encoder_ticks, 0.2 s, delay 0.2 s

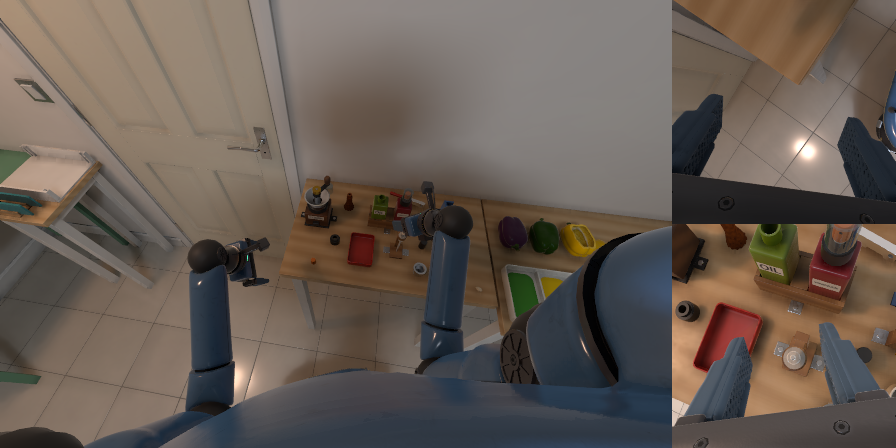R joints 22 -3 122 17 -87 155, 500 -314 192, 58 8 -81, 13 -99 0, 56. L joints -4 -1 112 17 -92 97, 489 125 133, 30 -31 -90, -95 -4 -30, 94. Torso joints 800. Base. Camera 100 -15 864, 54 -12 -83, -21 -98 0
2297,2011,3441,2239,1059,3810,56,2007,2042,3326,2241,999,3146,94,800,0,0,2048

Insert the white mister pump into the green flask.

2297,2007,3430,2240,1073,3805,34,2007,2042,3326,2241,999,3146,94,800,0,0,2048
